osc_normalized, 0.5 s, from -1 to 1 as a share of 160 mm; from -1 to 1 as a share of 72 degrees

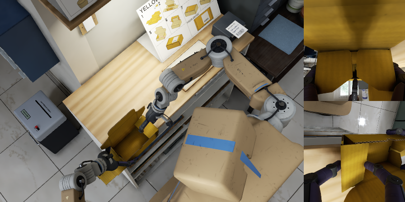R 392 -14 55, 9 44 -89, -5 90 44, 40, tips 0 -30 144, 0 27 147. L 389 114 23, 2 -79 -61, 100 3 0, 103, tips 0 61 146, 0 -59 148. Base. Camera -9 224 1347, 33 -24 -91, -69 -72 -6

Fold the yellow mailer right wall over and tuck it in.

[-0.001, 0.004, 0.025, 0.047, 0.001, 0.005, 0.57, 0.000, -0.050, 0.014, 0.000, 0.072, 0.029, 0.000, 0.000, 0.000, 0.000, 0.000, 0.000, -0.67, 0.000, 0.020, -0.006, 0.000, -0.029, -0.004, 0.000, 0.000, 0.000]
